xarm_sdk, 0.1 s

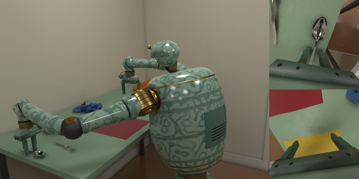R 569 -87 129, -1 -1 -100, 96 29 -1, 110. L 480 632 16, -1 0 -100, -28 96 0, 31. Base. Camera -639 934 548, 73 -64 -24, -67 -75 -5
right.set_servo_cartesian([568.6, -86.6, 128.9, -179.4, 0.7, 106.7])
right.set_gripper_position(850)
left.set_servo_cartesian([480.4, 632.4, 16.0, 180.0, -0.3, -163.5])
left.set_gripper_position(243)
base.move(0.0, 0.0, 0.0)

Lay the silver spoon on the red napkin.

left.set_servo_cartesian([481.0, 632.5, 16.2, 180.0, -0.3, -163.5])
left.set_gripper_position(166)
